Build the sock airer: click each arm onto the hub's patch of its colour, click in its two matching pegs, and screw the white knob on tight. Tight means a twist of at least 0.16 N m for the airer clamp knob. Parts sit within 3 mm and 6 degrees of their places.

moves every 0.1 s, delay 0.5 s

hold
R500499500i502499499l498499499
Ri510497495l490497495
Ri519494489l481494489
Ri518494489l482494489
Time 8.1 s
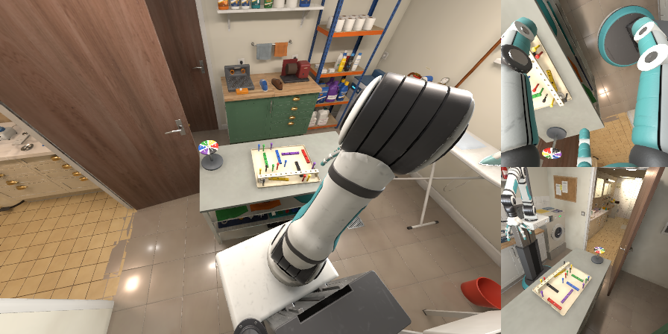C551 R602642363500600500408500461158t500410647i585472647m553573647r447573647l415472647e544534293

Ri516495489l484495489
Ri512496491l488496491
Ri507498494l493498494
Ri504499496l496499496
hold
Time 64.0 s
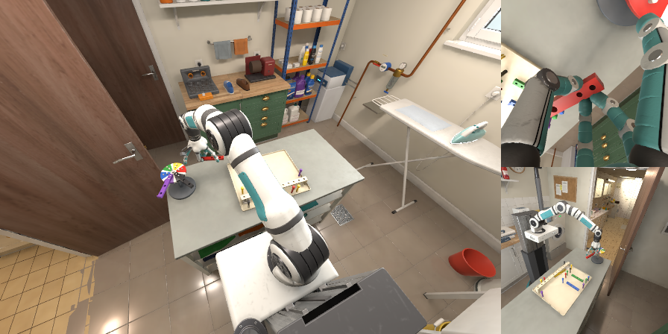C551 R429678409501600500489500599016t500483645i589471645m508513645r492513645l411471645e486573336

R496498498r509473481
hold
hold
Rt500531475m491474482
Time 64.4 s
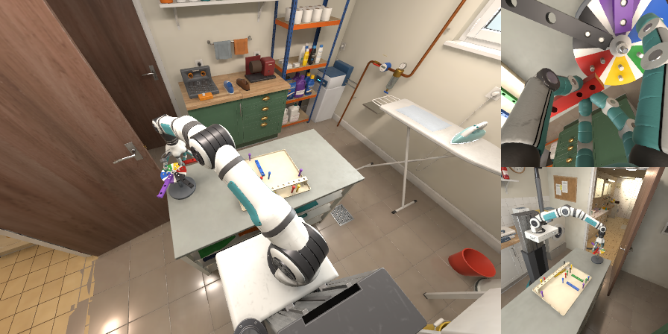C551 R405677401501600501465500594016t500483645i589471645m508513645r492513645l411471645e475583333

hold
hold
R504499500
hold
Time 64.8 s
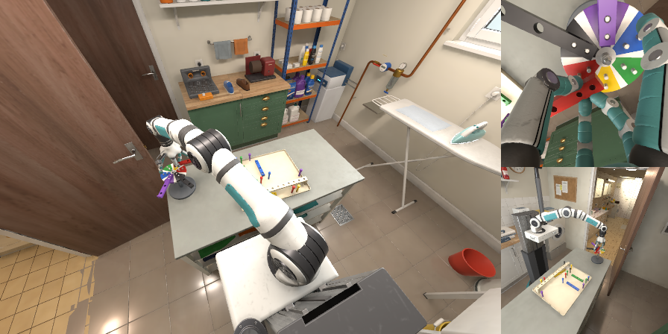C551 R401677399500600500461500592016t500483645i589471645m508513645r492513645l411471645e473586332

hold
Rm492474482r508473481
hold
R502500499
R502506499499500498500
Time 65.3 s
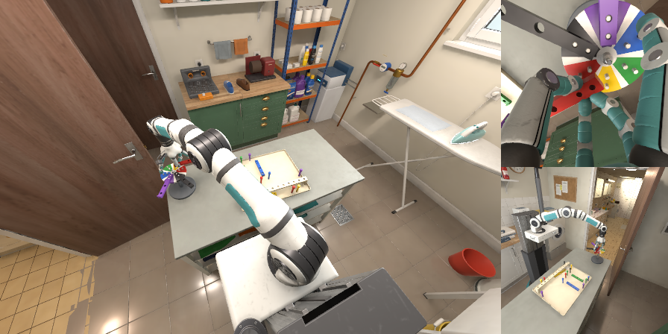C551 R401678400500600500461500592016t500483645i589471645m508513645r491513645l411471645e473585332

R501513499499500497500
R501516499
R501514499
R502511499t500532475m493474483r508474482
R502507499
R502503499
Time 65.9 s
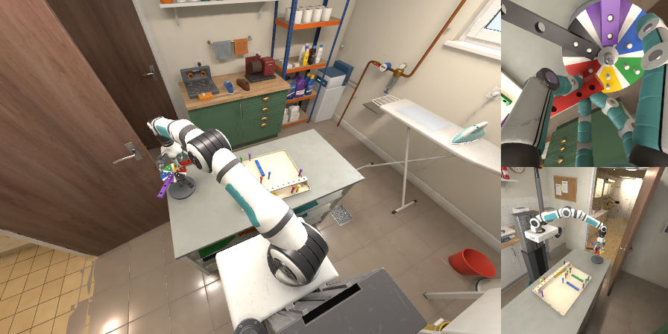C551 R401679400501600500461501592016t500483645i589471645m508513645r491513645l411471645e472587333

hold
hold
hold
R502503499
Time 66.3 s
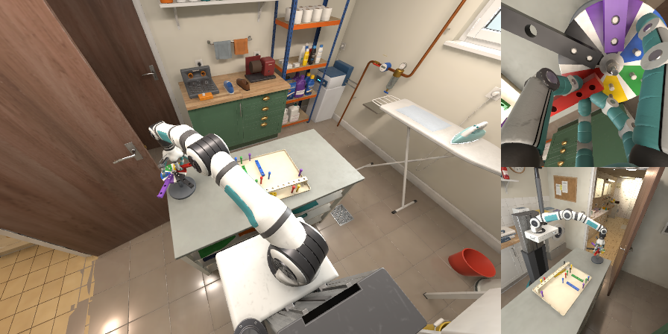C551 R401685399503600499461502592016t500483645i589471645m509513645r491513645l411471645e471591333

R502509499
R502512499
R502513499
R502514499m494474484r507474483
Rt500531476m484477480r516477480
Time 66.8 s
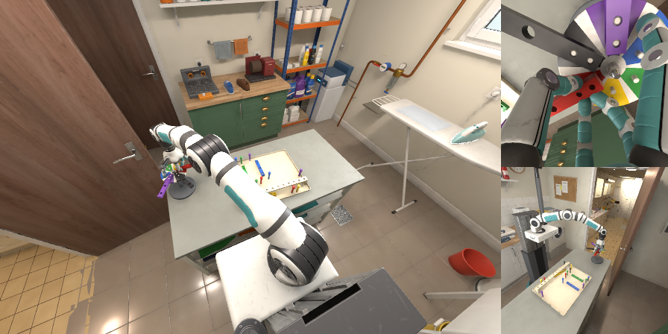C551 R401687399503600499461502592016t500483645i589471645m509513645r491513645l411471645e471591334

hold
hold
R502508499t500524484m489482487r511482487
R502504499t500509495m496493496r504493496
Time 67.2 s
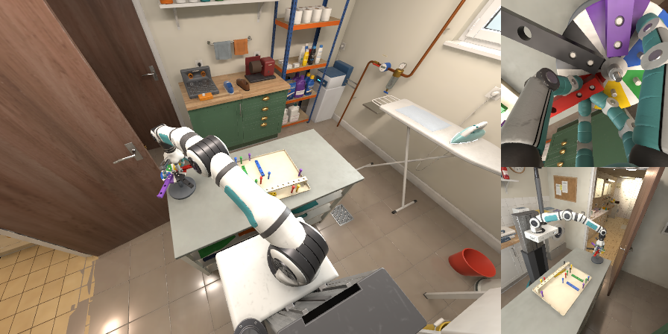C551 R401689400502600500461501592016t500483645i589471645m509513645r491513645l411471645e470593335

R502501499t500499500m501500500r499500500
R502498499
R502497499t500499500m501500500r499500500
R502495499
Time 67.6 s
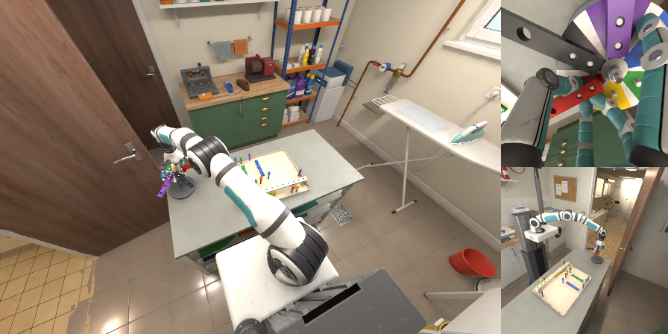C551 R400689400502600500461501592015t500484644i589471645m507514644r493514644l411471645e470594335

R503487500t500498500i502499499m502502500r498502500l498500499
R508477502500502500500t500494500i509497495m505506500r494506500l491497495
R524473508500509500500t500493501i513496493m506506501r493506501l487496493
R542476515500517500500t500497501i517495489m504503501r496503501l483494489
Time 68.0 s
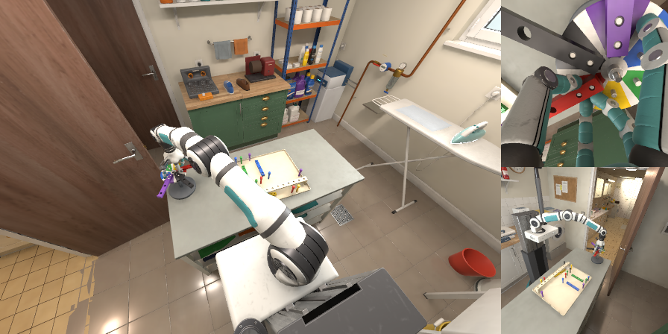C551 R401688400503600499461502592019t500481645i589471645m508515645r492515645l411471645e471593334

R555485521501522500500i514495490m502501501l486495490
R560497524501525500500i510497493m501500501r500500501l489497492
R561508524501525500500i506498495
R561516523501525500500i504499497l496499497
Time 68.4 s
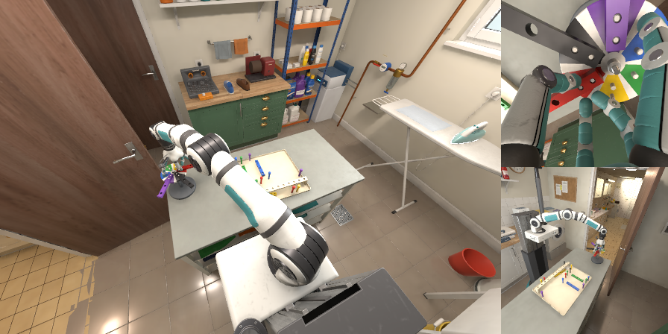C551 R403683400503600499462502592024t500478645i591470644m510517645r490517645l409470644e472589333

R560520523501525500500
R559523523500524501500
R558525522501523501500
R557526522501523500500
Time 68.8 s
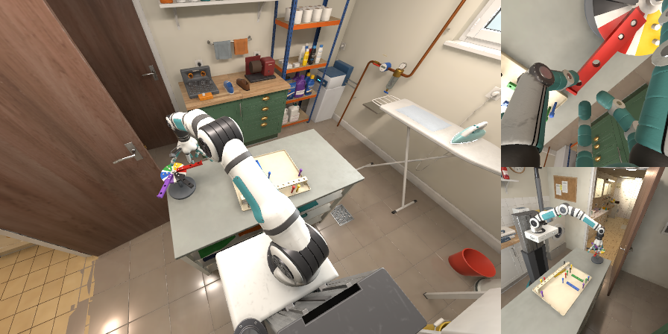C551 R423677409502600500492501600034t500475646i609465632m514520646r486520646l391464632e483577336

R556527522501523500500
R556529522501523500500
R556529521500523500500
R556529521500523500500
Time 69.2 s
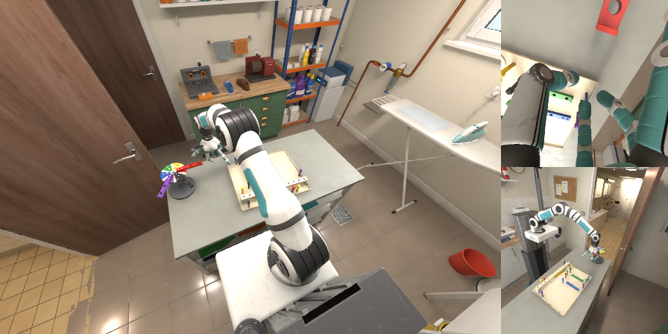C551 R449686419501600499529500596034t500475646i613464629m515520646r486520647l387464629e494574342

R556530521501523500500
R554530521501522500500
R551528520501521500500
R547526518501519500500
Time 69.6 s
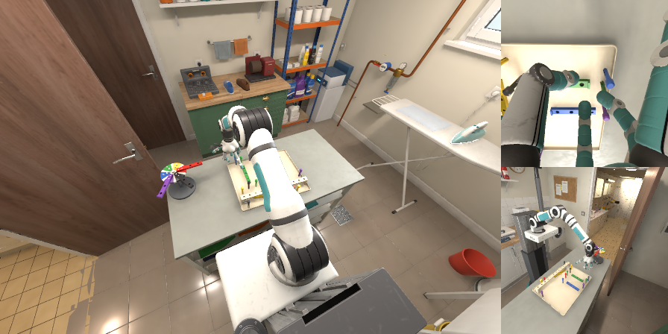C551 R474699429501600500561500579034t500475646i613464629m515520646r486520647l387464629e504579349

R535519513501515500500
R523512508501510500500
R511505504
R503501500
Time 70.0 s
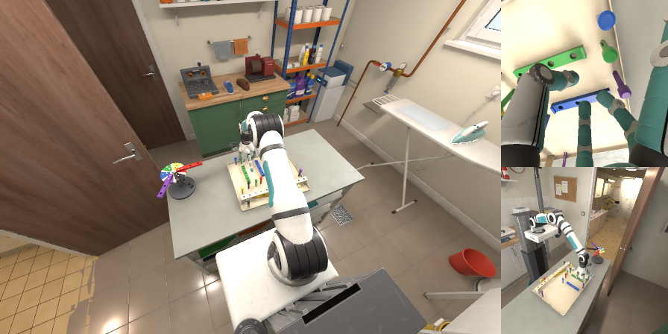C551 R497712438500600499584500554034t500475646i613464629m515520646r486520647l387464629e514590357

R500498499500500500500
hold
hold
hold
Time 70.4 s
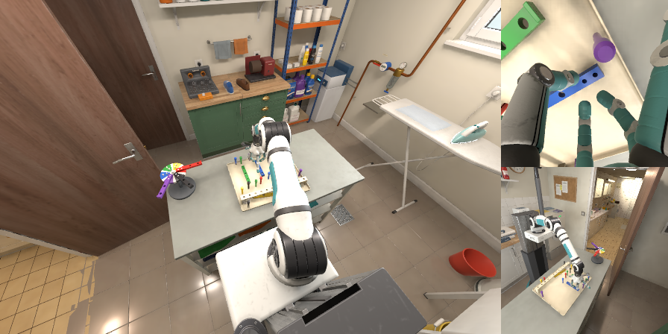C551 R513721444500600500594500533034t500475646i613464629m515520646r486520647l387464629e522599361

hold
R499499499
hold
R499499499
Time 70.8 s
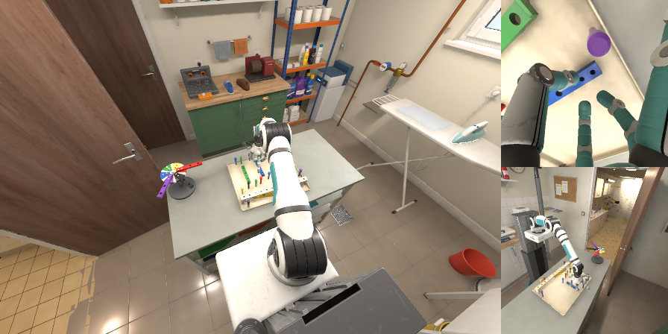C551 R514722445500600500595500532034t500475646i613464629m515520646r486520647l387464629e523600362

hold
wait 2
R501508499
R501516499t500501500m499499500r501498500
R501519498t500504500m497496500r503495500
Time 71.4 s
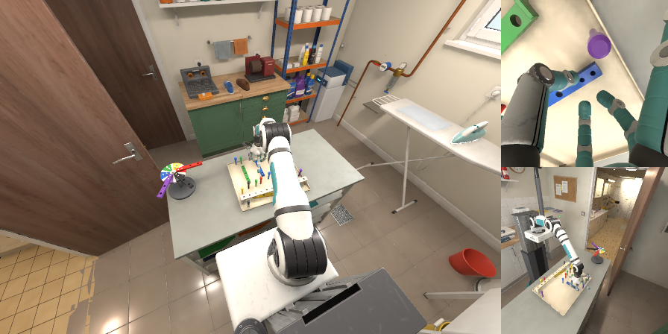C551 R513722445500600500595500532034t500475646i613464629m515520646r486520647l387464629e522600362

R500514499t500508500m495493500r505493500
R500508499t500510500m494491500r503495500
Rt500504501m497496500r503495500
Rt500505497m497496497r504494497
R501501498t500518488i497501502m491486489r511484489l502501502
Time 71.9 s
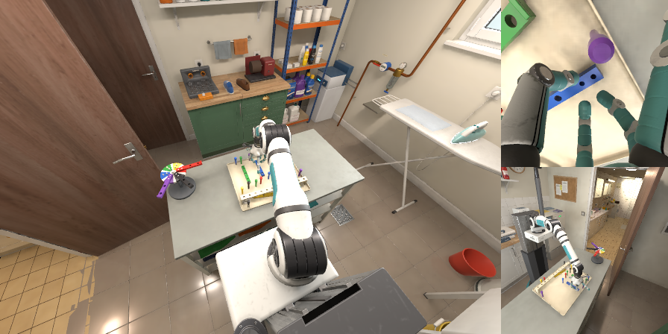C551 R514726445500600500595500532033t500476646i613464629m514520646r486520647l387464629e522603363

Rt500528479i494502505m485478482r516477481l506502505
R501498499t500529478i494502505m485478482r516477481l508502506
R500489499t500531476i494502505m485476480r516475479l506502505
R499477499500499500500i494502505m485475480r515474479l506502505
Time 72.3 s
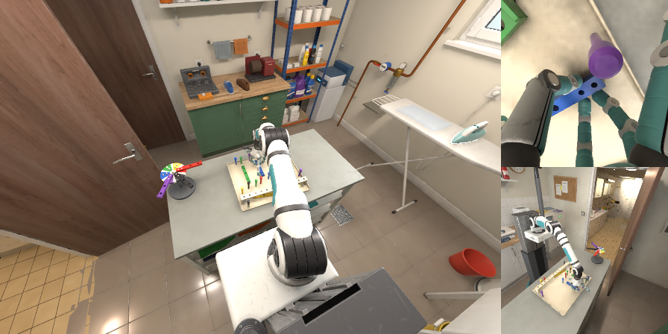C551 R513729445500600500595500532021t500482648i613464629m510515648r489516648l387464629e522606363

R494463496500492500500i494502505l506502504
R488454493500484500500t500530476i494502504r515473478l506502504
R481456491500476500500i494502504l506502504
R477465489500469500500i494502504m486475480l507502504
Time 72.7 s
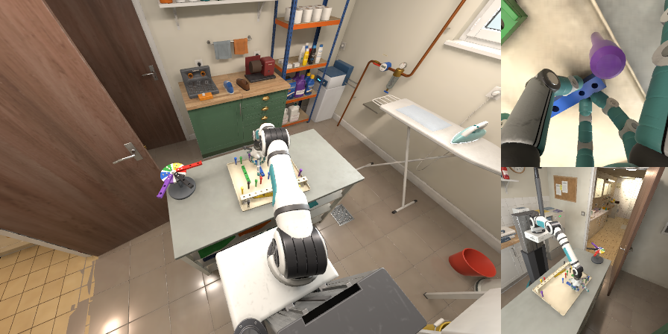C551 R514730445500600500595500532017t500484645i608465633m509514646r492514646l393465634e522606363

R475474488500467500500i494502504r514473478l507502504
R474480488500467500500
R475484488499466500500i497501501m486474480l504501502
R475487488499466500500
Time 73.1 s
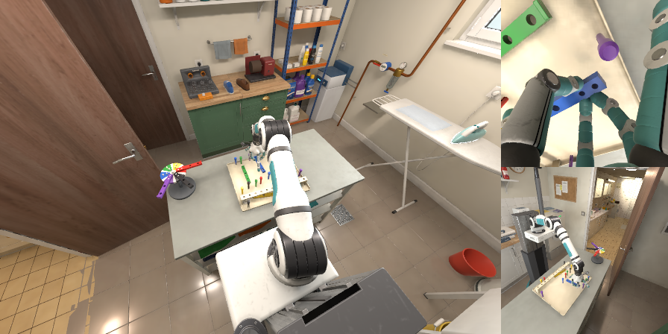C551 R511716443500600500590500543017t500484645i601467639m508514645r492514646l400468639e521594360

R475488487500467500500
R475487488500467500500i497501501m487474480l503501501
R475487488500467500500
R475488488500467500500
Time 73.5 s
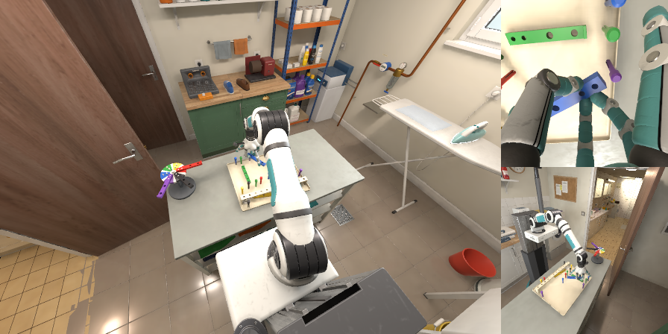C551 R500704439500600501560499580017t500484645i595470643m508514645r492514646l407470643e516584355

R476488488499467500500i498500501r513472478
R476487488499466500500
R475487488500466501500
R475488487500467501500
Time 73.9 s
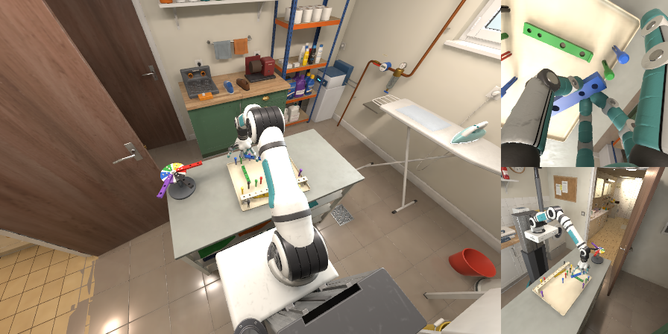C551 R489698434500600500512500599017t500484645i593470643m508514645r492514646l409470645e511579352

R476488488500467500500
R476487488500467500500
R475488488500467500500m488474480r513472478
R476488488500466500500
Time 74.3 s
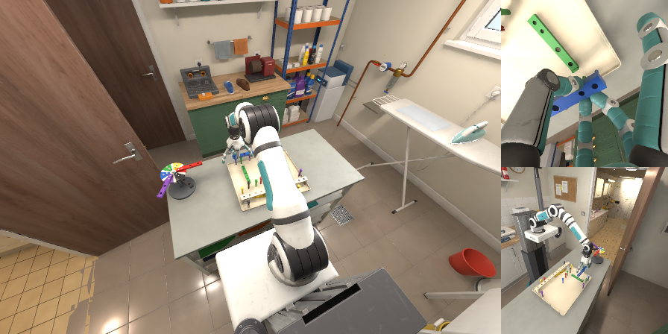C551 R478693429500600500462500593017t500484645i590471645m508514645r492514646l412471645e506575348

R476488488500466500500
R476489488500467501500
R476490488500467501500
R475491488500466500500
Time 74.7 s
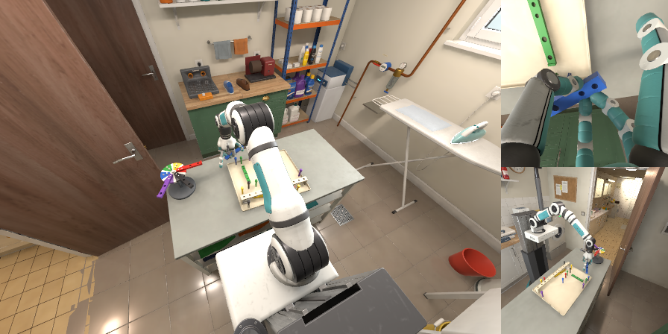C551 R466688424500600500422500563017t500484645i589471645m508514645r492514646l412471645e502572344

R476492488500466500500m489473481r512472478
R476492488500467500500
R476492488500467500500
R476493488500467500500
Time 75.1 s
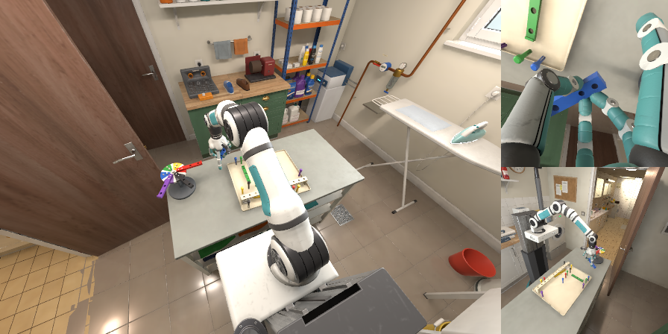C551 R455684419500600500401500516017t500484645i589471645m508514645r492514646l412471645e497570341

R476494488500467501500
R476495488500467501500
R476496488500466500500
R476496489500466500500m490474481r511472479
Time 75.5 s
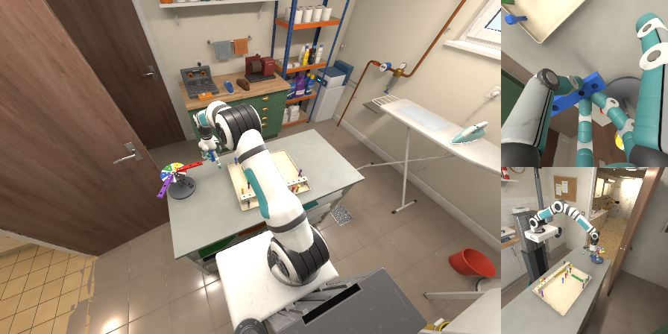C551 R444680414500600500406500466016t500483645i589471645m509513645r491514646l412471645e493570338

R476497488500467500500
R476497488500467501500
R476498488500466501500
R476498488500467500500
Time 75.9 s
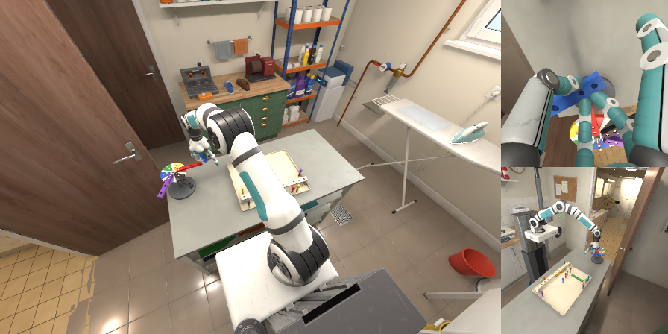C551 R432678409500600500434500425016t500483645i589471645m509513645r492513646l412471645e488571335

R478499489500469500500
R480500490500472501500
R486499492500479501500
R491499495500487500500
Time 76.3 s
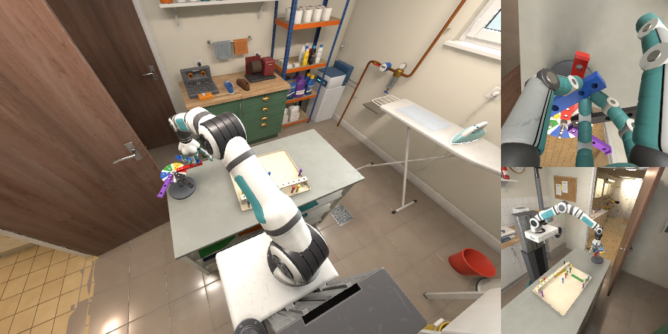C551 R421677404500600500480500402016t500483645i589471645m509513645r491513646l412471645e483574333

R497499498500494500500
R500499499500498501500m491474482r510472479
R502498499
hold
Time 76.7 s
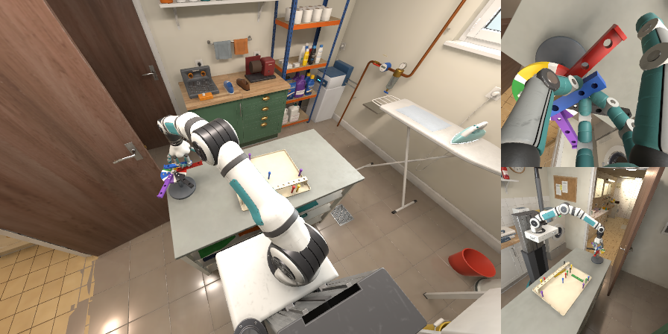C551 R411677400500600500527500404016t500483645i589471645m509513645r491513646l412471645e478577332

hold
hold
R502499500
R503499500
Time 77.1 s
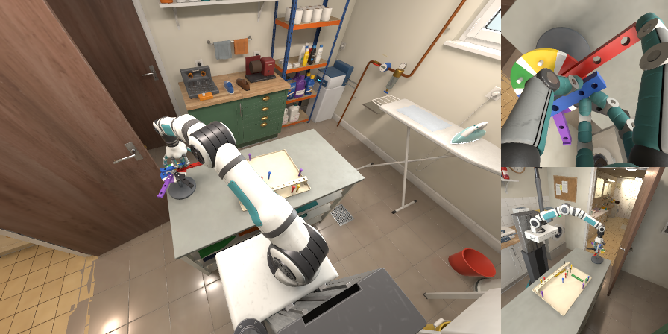C551 R408678398500600500539500408016t500483645i589471645m509513645r491513646l412471645e477579331

hold
R502498499
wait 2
Rm492474482r509472479 B500504500
B501515500
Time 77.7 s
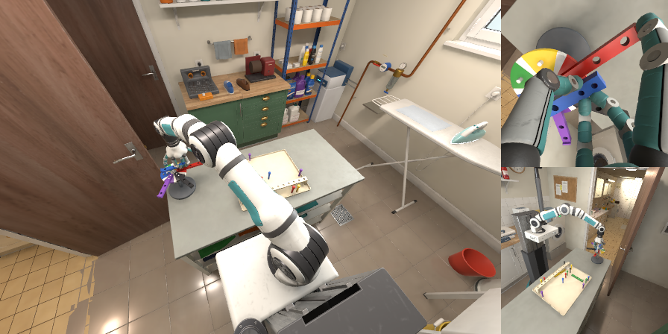C551 R408678399500600500539500408017t500483645i589471645m509513645r491513646l412471645e477578331

B502530500
B504542500
B504549500
B504549500
B503541500
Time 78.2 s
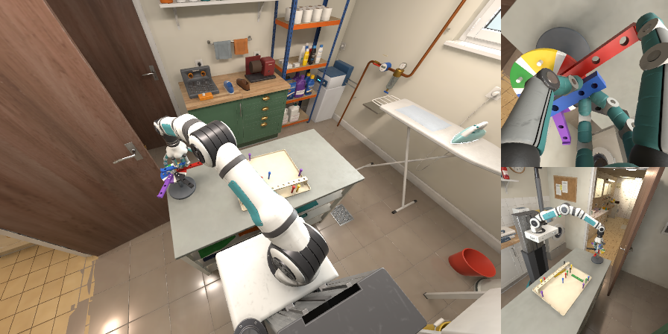C551 R408677398500600500539500408017t500483645i589471645m509513645r491513646l412471645e476578331

R504497500500500500500t500532475m493474483r509472480 B502528500
B501513500
hold
hold
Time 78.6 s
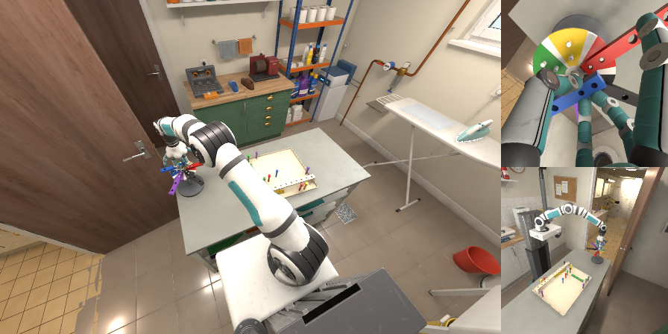C551 R408678398500600500539500408016t500483645i589471645m509513645r491513645l412471645e476578331

hold
hold
hold
hold
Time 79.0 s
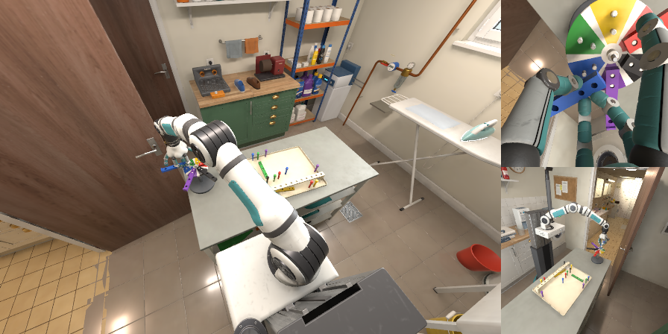C551 R410677399501600500539500408016t500483645i589471645m509513645r491513645l412471645e479578332

Rr508472481
hold
hold
R502506499501500502500
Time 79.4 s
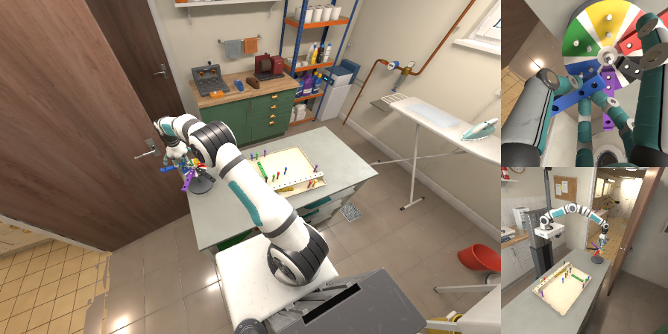C551 R408677398500600500539500408016t500483645i589471645m509513645r491513645l412471645e476578331

R503514499501500503500
R503516499
R502514500
R501511499t500532474m494475484r507472481
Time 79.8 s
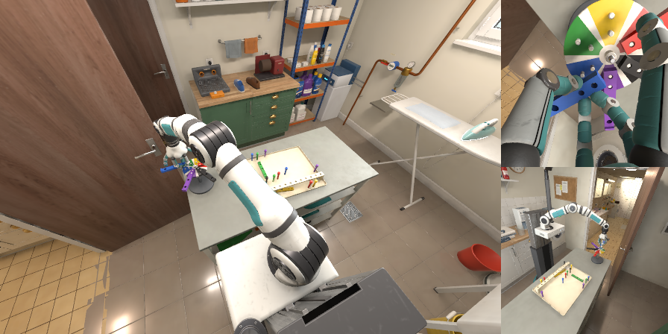C551 R408677399500600500539500408017t500483645i589471645m509513645r491513645l412471645e477578331

R502507499
R502503499
hold
hold
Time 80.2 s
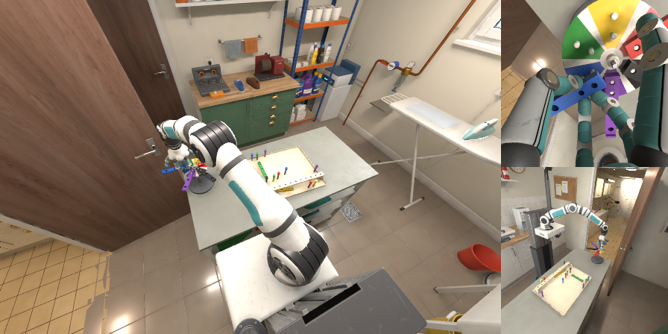C551 R409682398498600500539501408017t500483645i589471645m509513645r491513645l412471645e477579332

hold
R502504499
R502509499
R502512499
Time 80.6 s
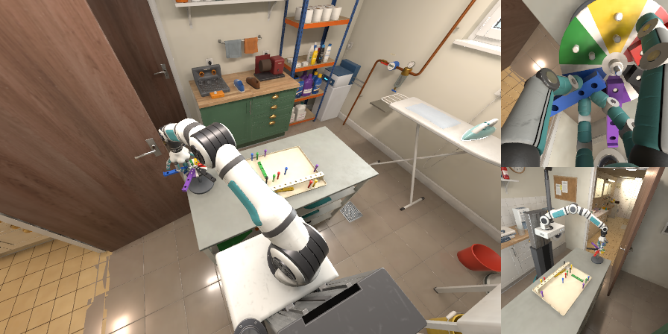C551 R409686398498600501539501408017t500483645i589471645m509513645r491513645l412471645e476581332

R502513498
R502514499
Rt500532476m484477480r517476479
hold
hold
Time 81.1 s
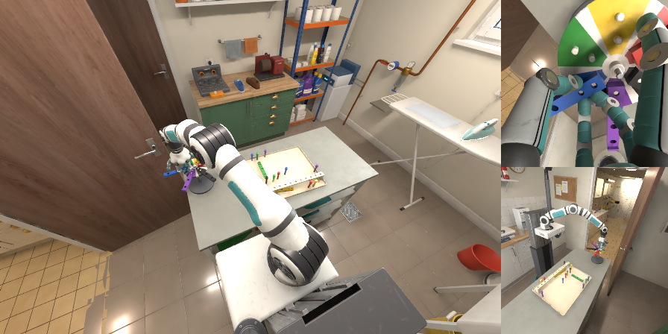C551 R409688399498600501539502408017t500483645i589471645m509513645r491513645l412471645e476581333

R503508498t500524484m488482487r512481486
R502504498t500509495m496493496r504493496
R502501498t500499500m501500500r499500500
R502498499
